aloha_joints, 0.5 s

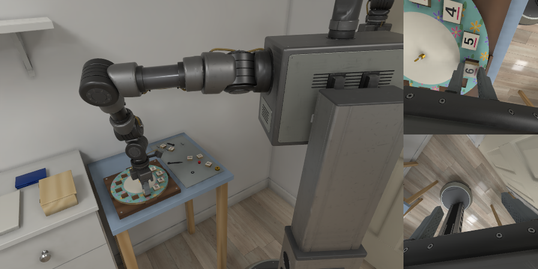R joints -31 139 43 113 -72 37 150, 454 -358 487, 0 0 -100, 0 -100 0, 110. L joints 59 98 -121 108 -29 -11 -150, 151 610 59, 0 0 -100, -88 -48 0, 25. Torso joints 912. Camera -621 376 755, 86 -1 -50, -3 -100 -4
[1.035, 1.715, -2.109, 1.881, -0.510, -0.194, -2.612, 0.23, -0.533, 2.433, 0.746, 1.967, -1.256, 0.651, 2.613, 1.00, 0.912]

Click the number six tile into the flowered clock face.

[1.027, 1.699, -2.124, 1.871, -0.486, -0.196, -2.607, 0.00, -0.533, 2.433, 0.746, 1.967, -1.256, 0.651, 2.613, 1.00, 0.912]
